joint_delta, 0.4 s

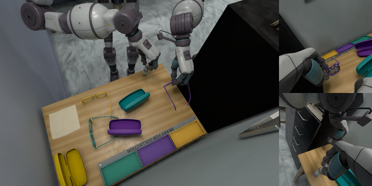R joints 36 23 -62 118 24 -73 21, 452 129 111, 0 0 -100, 64 76 0, 5, tips 21 42 152, 33 65 153, 9 71 155. L joints 7 32 -17 122 3 -73 54, 569 249 122, 18 -11 -98, -93 -34 -13, 0, tips 21 -47 152, 33 -64 155, 9 -65 154. Torso joints 562. Base. Camera 908 -6 743, -42 10 -90, 11 99 6

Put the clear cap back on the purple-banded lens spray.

R446461513514347424642495t503524491i498490496m499487494 L604456482447526350402500t503475490i497514494m499511495 B500500500
